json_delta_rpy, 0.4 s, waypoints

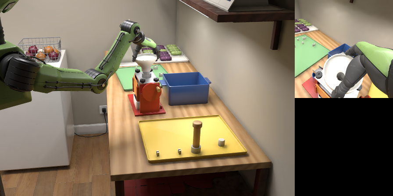R 726 -40 282, 13 32 -94, 98 -17 8, 96, tips 15 -16 121, 21 109 123, 4 109 124, -12 105 122. Base. Camera -291 -1269 763, 59 70 -40, 76 -64 -1

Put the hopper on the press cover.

{"arm": {"position": {"x": 5.7, "y": -0.9, "z": -2.5}, "rotation": {"roll": 0.7, "pitch": 3.5, "yaw": -2.0}, "grip": 0.98, "thumb": {"thumb_x": -3.0, "thumb_y": 17.9, "thumb_z": 3.0}, "index": {"index_x": -1.0, "index_y": -14.1, "index_z": 4.0}, "middle": {"middle_x": 0.6, "middle_y": -7.2, "middle_z": 1.1}, "ring": {"ring_x": 1.1, "ring_y": -6.0, "ring_z": 1.2}}}
